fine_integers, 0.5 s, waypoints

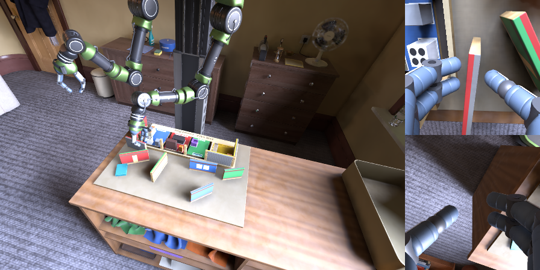R 490 -423 303, 0 0 -100, -56 83 0, 30, tips 0 -24 146, 12 23 146, -12 23 147. L 530 -65 99, -6 1 -100, 99 -8 -6, 24, tips 0 21 146, 12 -20 147, -12 -20 147. Base. Camera 1136 393 825, -72 -15 -68, -28 96 8
48984,-42259,30281,-9250,30006,12,2958,0,-2375,14562,1152,2290,14645,-1151,2294,14680,52980,-6494,9913,-22732,-20948,609,2429,0,2128,14574,1152,-2014,14673,-1151,-2009,14677,0,0,0

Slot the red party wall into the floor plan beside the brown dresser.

48993,-42257,30276,-9251,30010,1,2928,0,-2366,14557,1152,2338,14640,-1152,2249,14671,52966,-6507,8837,-22730,-20948,586,1436,0,1528,14574,1152,-1514,14673,-1152,-1509,14677,-1,8,-3
